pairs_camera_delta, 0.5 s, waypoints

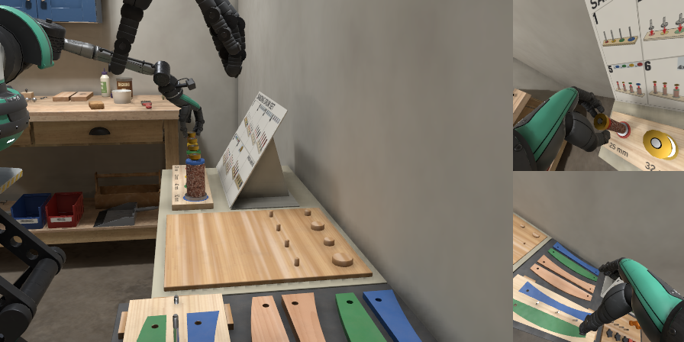R -84 -112 506, -1 96 27, 99 -2 12, 96, tips 15 -12 123, 21 106 124, 4 106 125, -13 107 122, -28 104 102. L -214 -126 1589, -1 96 27, -59 21 -78, 34, tips 16 -21 124, 24 -71 125, 5 -70 125, -10 -43 57, -22 -41 51. Base. Camera 445, 1 -96 -27

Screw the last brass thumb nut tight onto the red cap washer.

R: position x=+0 y=+0 z=+0 thumb thumb_x=+0 thumb_y=+0 thumb_z=+0 | L: position x=+0 y=-13 z=-4 rotation rx=+0.0 ry=+0.1 rz=+0.0 grip=+14 thumb thumb_x=-1 thumb_y=+5 thumb_z=+0 index index_x=-1 index_y=-8 index_z=+0 middle middle_x=+2 middle_y=-7 middle_z=+0 ring ring_x=+0 ring_y=+1 ring_z=+7 little little_x=+1 little_y=+2 little_z=+6 | base forward=+0 left=+0 turn_left=+0.0
